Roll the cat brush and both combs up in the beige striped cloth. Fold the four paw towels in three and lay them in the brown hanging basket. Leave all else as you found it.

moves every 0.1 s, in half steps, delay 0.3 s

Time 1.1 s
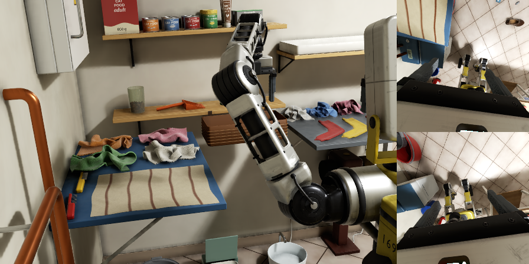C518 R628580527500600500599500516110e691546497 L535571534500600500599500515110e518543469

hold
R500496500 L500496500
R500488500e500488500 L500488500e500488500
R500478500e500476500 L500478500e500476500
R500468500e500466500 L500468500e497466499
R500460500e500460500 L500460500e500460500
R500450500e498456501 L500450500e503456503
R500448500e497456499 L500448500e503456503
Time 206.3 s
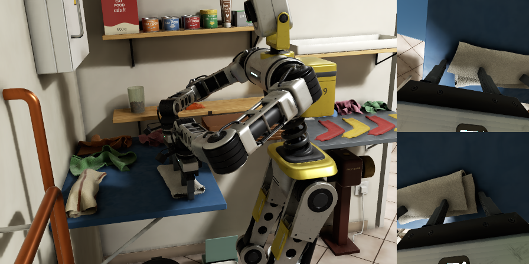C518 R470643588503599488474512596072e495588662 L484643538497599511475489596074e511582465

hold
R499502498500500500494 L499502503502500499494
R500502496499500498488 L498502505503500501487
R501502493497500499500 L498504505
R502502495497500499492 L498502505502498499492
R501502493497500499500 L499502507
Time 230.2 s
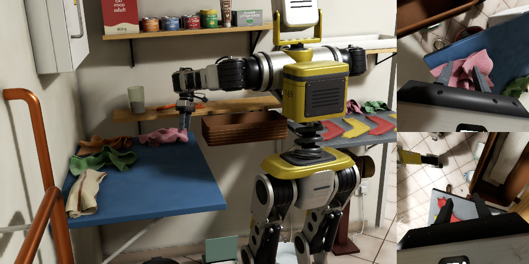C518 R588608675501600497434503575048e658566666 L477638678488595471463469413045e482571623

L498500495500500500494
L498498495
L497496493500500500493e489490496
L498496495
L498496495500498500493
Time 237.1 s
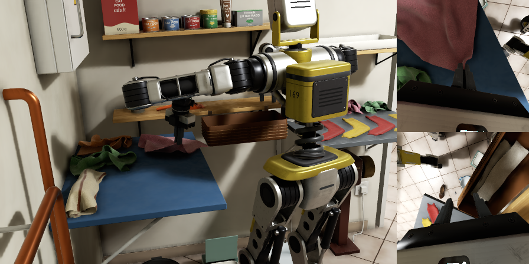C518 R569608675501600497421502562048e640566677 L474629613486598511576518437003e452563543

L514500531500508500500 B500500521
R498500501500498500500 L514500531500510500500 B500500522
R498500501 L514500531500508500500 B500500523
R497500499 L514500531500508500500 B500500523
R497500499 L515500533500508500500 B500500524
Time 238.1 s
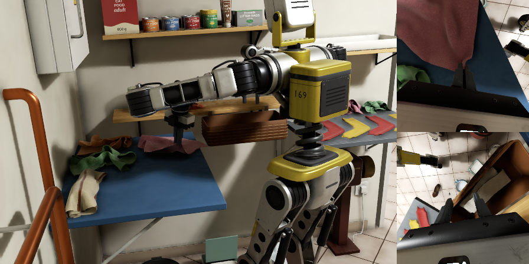C518 R550608671502600497412503547048e620566685 L473629612486598511576517437003e454568539

L515502535502510499500 B500500525
L516500537502510499500 B500500525
L516500537500510500500 B500500526
L516500537501510502500 B500500526
L516500537500508500500 B500500525
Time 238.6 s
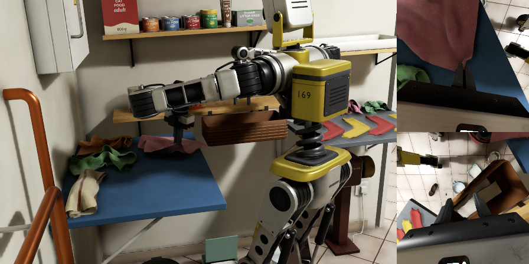C518 R539608667502600498407503538048e606566689 L473629612487599511576517438003e457569538

L517500538500510500500 B500500525
L515500539500510500500 B500500525
L514500537500510500500 B500500525
L516500537500510500500 B500500524
R503500501 L516500537501510502500 B500500524
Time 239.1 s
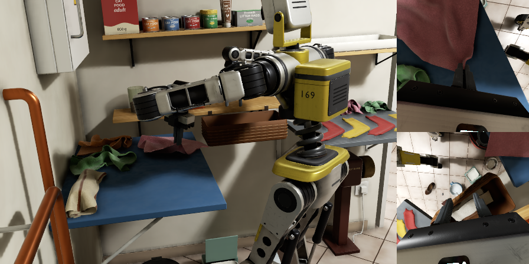C518 R531608664502600498404503529048e597566691 L473629612487598511576517438003e460571537

L516500537503508501500 B500500524
L515498535502508499500 B500500523
L515498535500510500500 B500500523
L515500535500510500500 B500500522
R501500502 L515500533500508500500e502492534 B500500522
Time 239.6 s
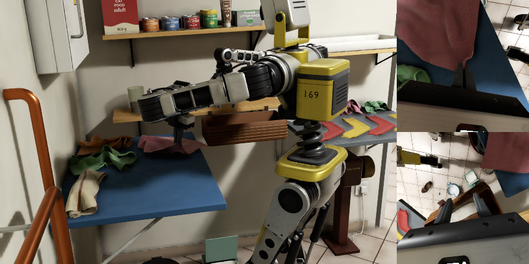C518 R523608659502600498402503521048e586566692 L473629612486598511576518438003e463572536

L515500533500508500500e503492536 B500500521
R503500501 L515500533500508500500e504500533 B500500521
R503500501 L514500531500508500500 B500500520
L513500529500508500500 B500500519
R501500502500502500500 L513500529502508499500 B500500518
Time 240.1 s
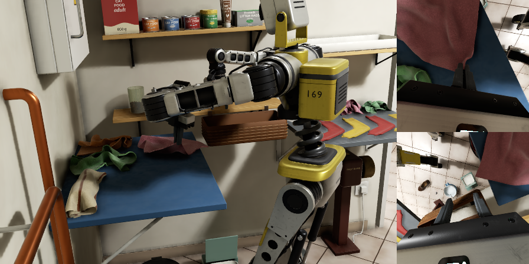C518 R515608654503600498401503512048e576566692 L473629613486598511576517437003e467571536

R503500501 L513500529502508499500 B500500518
R503500501 L512500527500506500500 B500500517
R503500501 L511500526500506500500 B500500516
R502500504 L511500526500506500500 B500500515
R502500504 L510500524500506500500 B500500515
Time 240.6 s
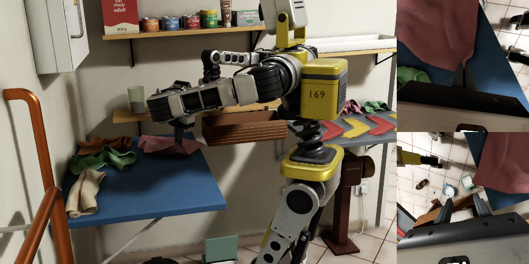C518 R510608649503600498400503506048e567566691 L474629613487598511576517437003e470572536

R503500501500502500500 L510498524501506502500 B500500514
R503500501 L509500520501506502500 B500500512
R503500503 L509500520500506500500 B500500511
L509500520500504500500 B500500511
R503500501 L508500518500504500500 B500500510
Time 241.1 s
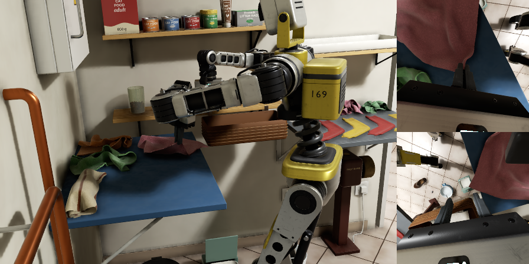C518 R506608646503600498400503501048e561566691 L474629614486598511575518437003e473572536

R503500501 L506500515500504500500 B500500508
R503500503500502500500 L506500515500504500500 B500500507
R502500504 L506500513500504500500 B500500506
R502500504 L505500511 B500500505
L504500509500502500500 B500500504
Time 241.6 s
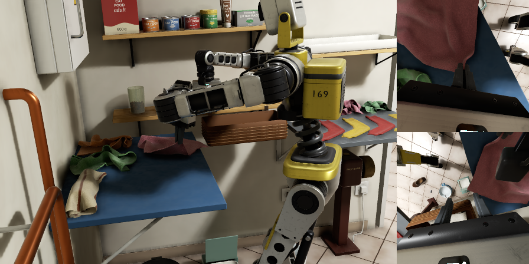C518 R504608644503600499400503498048e557566690 L474629615487598511575517436003e475572537

R503500503500502500500 L503500507 B500500503
R503500503 L502500505 B500500502
R503500503 L502500505500502500500
hold
R501500502 L502500504
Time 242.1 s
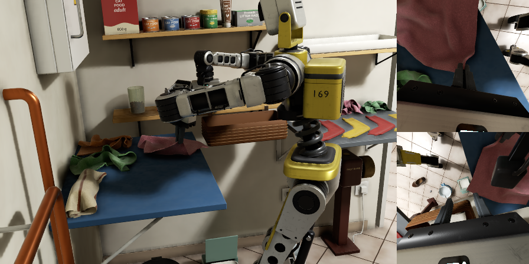C518 R504608644503600499400503498048e556566691 L475629616487598511574517435003e476572538

R501500502
hold
hold
R504512500499498512500 L498502495501506502500
R511526500500496524500 L497502488503512501500
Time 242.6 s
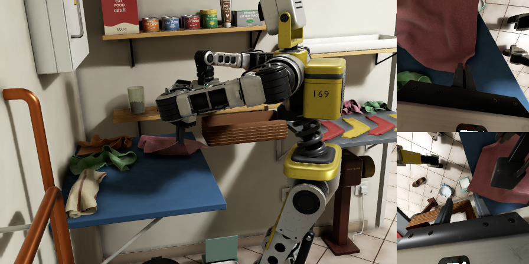C518 R504608644503600499400503498048e557566691 L475629617487598511574517435003e477572539

R513530501500496529500 L498502486503514501500
R513528499498496529500 L496502486503514501500
R513530499498496529500 L496504486503516501500
R513530501498496529500 L495504485503516501500
R513528499498496529500 L496504486503514501500
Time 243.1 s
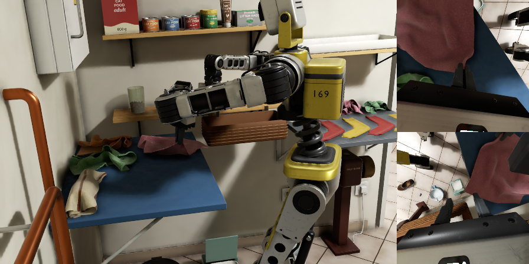C518 R506613644486599498401486496048e564568694 L475629615487598514568519429003e476573535

R513528499499496527500 L494504487501514502500
R510534498500496524500 L496502486502516504500
R505540498498496521500 L495502485503516503500
R505542496497496519500 L497504484503514501500
R504542494500498520500 L497504484503514501500
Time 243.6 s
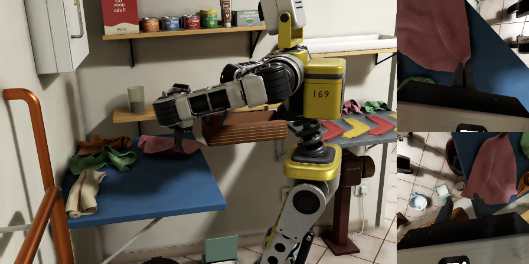C518 R509621644461592495409460492048e581571697 L473630611488598517557521421003e475573530

R506544493500498520500 L496502486503516501500
R507544495497498519503 L495502485503516501500
R505542496497496519500 L495504485503514501500
R505538496499496518500 L498504486501514502500
R504524498500498511500 L499502492501510502500
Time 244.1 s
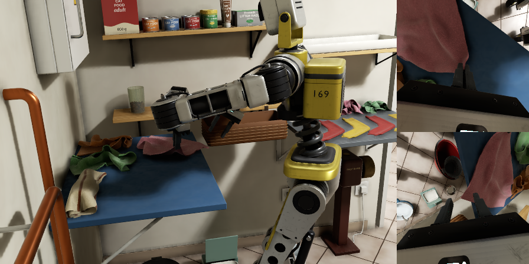C518 R511632642445583493418444490048e591575697 L472631607489597522545524414003e475573523

hold
hold
R500500500
hold
hold
R488510507501506497500
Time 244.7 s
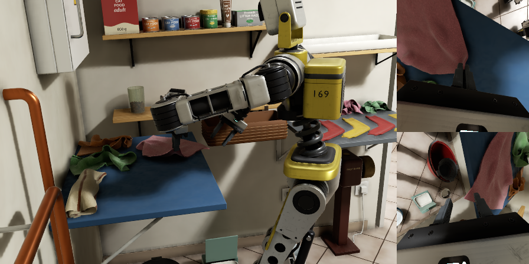C518 R512639642437577491424436489051e596578696 L472631604490597524538526411003e475573519

R478520514500510496503
R472524517501512493500
R474524516500512491500
R474524516500512491500
R477524517501512493500
R478514510
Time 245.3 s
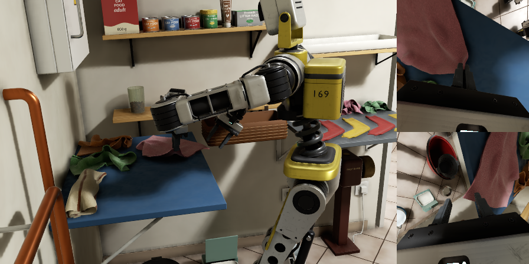C518 R507643644439580496421439494054e592581695 L472631604490597524538526411003e475573519

R479506503
R480502500
R482500499500502500492 L499500498
R487498499
R494496501500500500491
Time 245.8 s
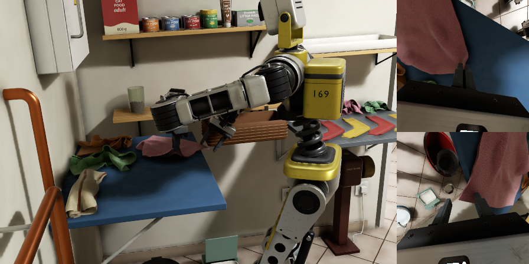C518 R501647647443582500418443499054e585585694 L472631604490597524538526411003e475573519

R498496501
R498496501500500500490
R497496499
R498496501500500500490
R498496501500500500490
